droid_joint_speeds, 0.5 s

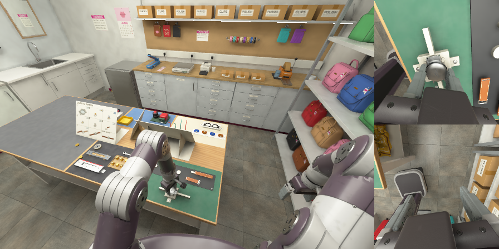R joints 43 16 20 106 0 37 -43, 323 -433 253, 0 0 -100, 0 -100 0, 94. L joints -10 44 33 93 1 11 63, 412 127 45, 0 0 -100, 81 -59 0, 42. Torso joints 838. Base. Camera 28 5 875, 77 6 -64, 7 -100 0

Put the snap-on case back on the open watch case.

[0.00, 0.00, 0.00, 0.00, 0.00, 0.00, 0.00, 0.00, 0.00, 0.01, 0.00, -0.01, -0.01, -0.01, 0.01, 0.45, 0.000, 0.000, 0.000, 0.000]
